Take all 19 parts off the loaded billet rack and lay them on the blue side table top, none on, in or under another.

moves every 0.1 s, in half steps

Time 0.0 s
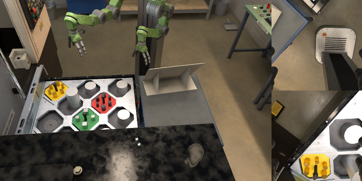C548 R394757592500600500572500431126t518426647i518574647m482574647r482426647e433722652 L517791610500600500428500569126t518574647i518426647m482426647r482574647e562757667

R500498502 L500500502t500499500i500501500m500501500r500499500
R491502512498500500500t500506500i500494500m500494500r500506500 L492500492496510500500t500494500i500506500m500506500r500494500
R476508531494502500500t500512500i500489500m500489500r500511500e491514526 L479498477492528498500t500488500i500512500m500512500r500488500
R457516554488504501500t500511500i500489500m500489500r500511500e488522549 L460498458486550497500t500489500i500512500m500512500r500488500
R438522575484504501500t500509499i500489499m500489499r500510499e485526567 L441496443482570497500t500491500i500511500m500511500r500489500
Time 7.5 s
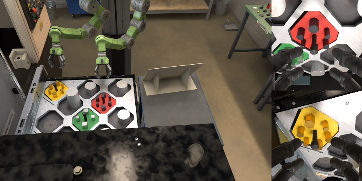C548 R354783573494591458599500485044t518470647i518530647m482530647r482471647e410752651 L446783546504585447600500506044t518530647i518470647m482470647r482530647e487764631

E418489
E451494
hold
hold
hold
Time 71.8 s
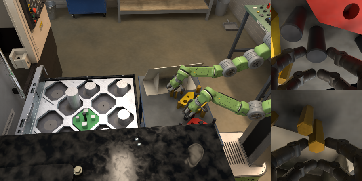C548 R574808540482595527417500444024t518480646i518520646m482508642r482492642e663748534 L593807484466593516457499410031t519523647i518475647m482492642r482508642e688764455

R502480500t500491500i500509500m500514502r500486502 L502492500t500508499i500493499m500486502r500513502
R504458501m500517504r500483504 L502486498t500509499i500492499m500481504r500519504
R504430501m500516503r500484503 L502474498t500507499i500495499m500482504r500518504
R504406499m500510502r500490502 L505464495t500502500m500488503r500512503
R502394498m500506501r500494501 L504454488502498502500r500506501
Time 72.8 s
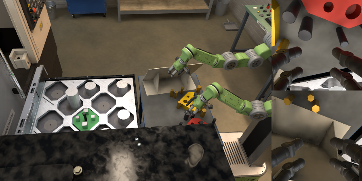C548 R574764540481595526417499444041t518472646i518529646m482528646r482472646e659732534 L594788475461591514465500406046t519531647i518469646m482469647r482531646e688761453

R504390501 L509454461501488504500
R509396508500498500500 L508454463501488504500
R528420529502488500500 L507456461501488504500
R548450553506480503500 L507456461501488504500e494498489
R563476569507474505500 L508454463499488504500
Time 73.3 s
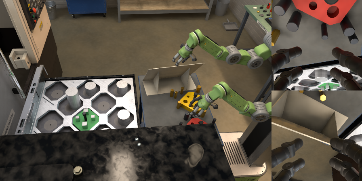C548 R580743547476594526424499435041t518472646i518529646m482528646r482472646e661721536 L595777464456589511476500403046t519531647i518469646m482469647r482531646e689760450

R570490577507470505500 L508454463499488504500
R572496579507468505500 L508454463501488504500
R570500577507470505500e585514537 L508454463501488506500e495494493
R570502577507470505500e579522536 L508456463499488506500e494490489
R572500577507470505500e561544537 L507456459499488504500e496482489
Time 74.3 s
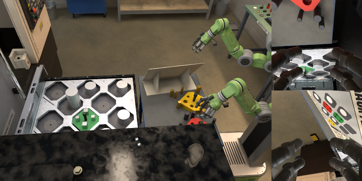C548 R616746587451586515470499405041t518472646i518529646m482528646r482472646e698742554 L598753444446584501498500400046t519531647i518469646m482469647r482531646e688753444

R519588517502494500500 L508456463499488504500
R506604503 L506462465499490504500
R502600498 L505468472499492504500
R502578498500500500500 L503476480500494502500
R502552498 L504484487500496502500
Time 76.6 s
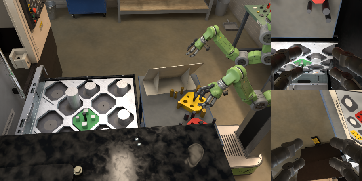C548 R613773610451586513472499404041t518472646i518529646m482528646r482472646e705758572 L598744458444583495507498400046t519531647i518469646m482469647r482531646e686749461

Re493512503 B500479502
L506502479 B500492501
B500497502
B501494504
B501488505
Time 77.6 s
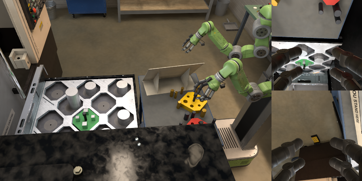C548 R606772622451586511477499403041t518472646i518529646m482528646r482472646e699759590 L598744470444583493512499401046t519531647i518469646m482469647r482531646e685749478

B503460515
B504456517
B505452519
B505449520
B505446520
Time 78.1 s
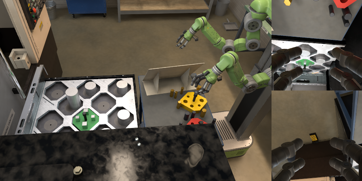C548 R595772636450586508483500401041t518472646i518529646m482528646r482472646e690759610 L597744484445583489518499402046t519531647i518469646m482469647r482531646e684749498

B506443521
B506440523
B506438524
B507437524
B507436524
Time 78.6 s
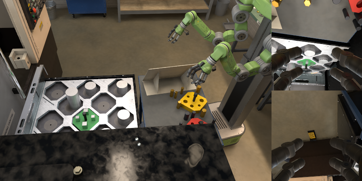C548 R579772655449586504492500400041t518472646i518529646m482528646r482472646e676759637 L594744503446583484527499404046t519531647i518469646m482469647r482531646e679749524

B507434525
B507433526
B507433526
B507433526
B507433525
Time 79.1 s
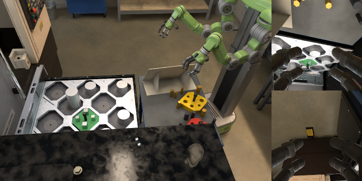C548 R560772674449586499501500400041t518472646i518529646m482528646r482472646e658759664 L589744524448583479536499407046t519531647i518469646m482469647r482531646e672749553

B507434525
B506435525
B506436525
B506438523
B506440523
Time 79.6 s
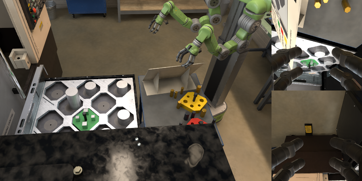C548 R540772690450586494510500401041t518472646i518529646m482528646r482472646e639759690 L583744543450583474544499410046t519531647i518469646m482469647r482531646e663749580

B506443522
B506446521
B505448519
B505451518
B504456517
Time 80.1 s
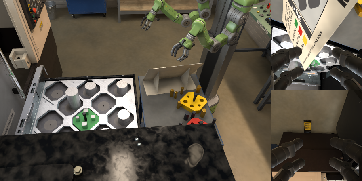C548 R522772702450586491518500402041t518472646i518529646m482528646r482472646e620759709 L576744559452583471551499414046t519531647i518469646m482469647r482531646e653749601

B504459516
B503463514
B503467513
B503472511
B502476509
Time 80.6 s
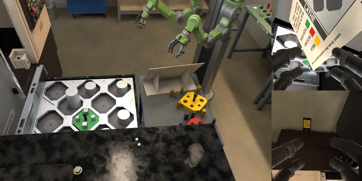C548 R511772708451586488523499403041t518472646i518529646m482528646r482472646e608759721 L571744568453583468555499416046t519531647i518469646m482469647r482531646e645749615

B501481507
B501486506
B501491504
B501495502
R504498498 B502498500
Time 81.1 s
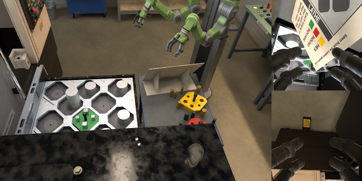C548 R507772710451586487524500403041t518472646i518529646m482528646r482472646e603759725 L570744571454583468556499417046t519531647i518469646m482469647r482531646e643749620

B505498500
B509495500
B515492500
B520489500
B524487500
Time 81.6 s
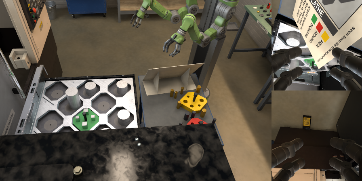C548 R500772709451586488524500403041t518472646i518529646m482528646r482472646e596759725 L562744570453582468556499417046t519531647i518469646m482469647r482531646e636749619

B528485500
B532483500
B536480500
B540478500
B543477500
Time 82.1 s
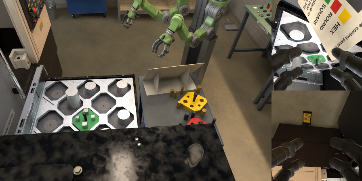C548 R478772707451586488524500403041t518472646i518529646m482528646r482472646e576759723 L541744568453582468556499417046t519531647i518469646m482469647r482531646e616749618

B547475500
B550473500
B553471500
B554471500
B555470500
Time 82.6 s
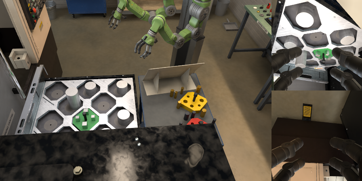C548 R447772704451586488524500403041t518472646i518529646m482528646r482472646e546759720 L509744565454583468556499417046t519531647i518469646m482469647r482531646e585749614

B557469500
B559468500
B560468500
B560468500
B560468500
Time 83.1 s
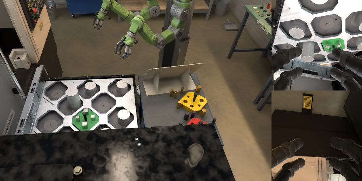C548 R411772700451586488524500403041t518472646i518529646m482528646r482472646e510759716 L474744561454583468556499417046t519531647i518469646m482469647r482531646e550749611

B560467500
B559468500
B558469500
B556470500
B555470500
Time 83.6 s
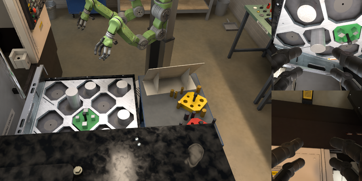C548 R376772697451586488524500403041t518472646i518529646m482528646r482472646e475759713 L438744558454583468556499417046t519531647i518469646m482469647r482531646e514749607

B552472500
B550473500
B547475500
B544476500
B541478500
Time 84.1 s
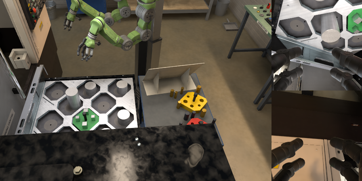C548 R347772694451586488524500403041t518472646i518529646m482528646r482472646e445759710 L410744555454583468556499417046t519531647i518469646m482469647r482531646e485749605

B537480500
B533482500
B529484500
B524487500
B519490500
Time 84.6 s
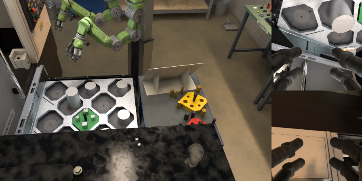C548 R329772692451586488524500403041t518472646i518529646m482528646r482472646e426759708 L391744553454583468556499417046t519531647i518469646m482469647r482531646e466749603

B515492500
B511494500
B506497500
hold
hold
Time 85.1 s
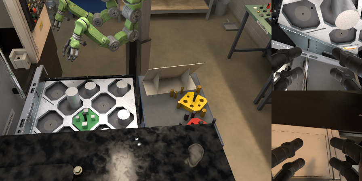C548 R325772692451586488524500403041t518472646i518529646m482528646r482472646e421759707 L387744552454583468556499417046t519531647i518469646m482469647r482531646e460749602

hold
hold
hold
hold
L506508492500494500500
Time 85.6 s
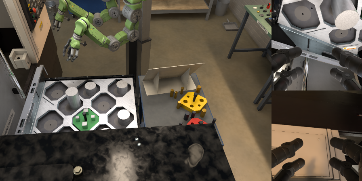C548 R325772692451586488524500403041t518472646i518529646m482528646r482472646e420759707 L388744552454583468556499417046t519531647i518469646m482469647r482531646e460749602

L516516482499486502500
L524528468499476502500
L530538455497468503500
L533546449497466503500
L533546449497464503500
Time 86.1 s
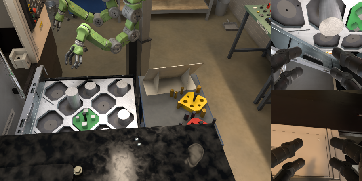C548 R325772692451586488524500403041t518472646i518529646m482528646r482472646e421759707 L394754541462581456575500434046t519531647i518469646m482469647r482531646e463755602

L533546449497464500500
L533546449496462502500
L533546449496462502500
L534546450496464502500
L534544450496464502500
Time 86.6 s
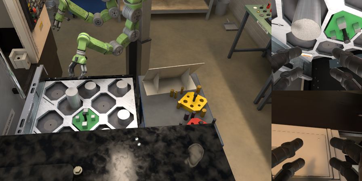C548 R325772692451586488524500403041t518472646i518529646m482528646r482472646e420759707 L403767527478580444593499463046t519531647i518469646m482469647r482531646e466760602

L534546450496462502500
L533546449497462500500
L532546451497464500500
L532544451496464502500
L532542453494466500500
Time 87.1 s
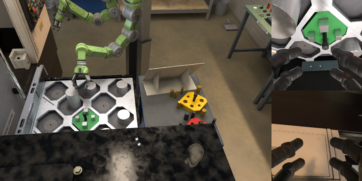C548 R325772692451586488524500403041t518472646i518529646m482528646r482472646e420759707 L412779513498578438600499496046t519531647i518469646m482469647r482531646e465762599

L525534464497474500500
L517522477497482500500
L509510489497490500500
hold
L502498501500500500500
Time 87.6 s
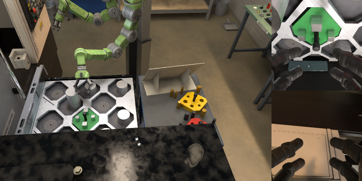C548 R325772692451586488524500403041t518472646i518529646m482528646r482472646e421759707 L415783508506577437600499508046t519531647i518469646m482469647r482531646e464761597

hold
L501500498t500497500i500502500m500503500r500498500
L502510488t500495500i500505500m500505500r500495500
L505522473t500495500
L507540451t500496500i500505500m500505500r500496500
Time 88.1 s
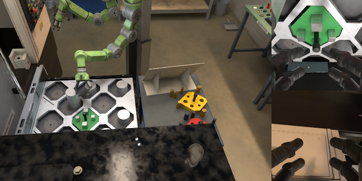C548 R325772692451586488524500403041t518472646i518529646m482528646r482472646e421759707 L415787504506577437600499508037t519526647i518473646m482473647r482527646e464761595

L509556434
L510562424t500492498i500510497m500511497r500490497
L509562421t500498500i500502500m500503500r500498500
L510558424t500501501m500499501
L509554431t500504501
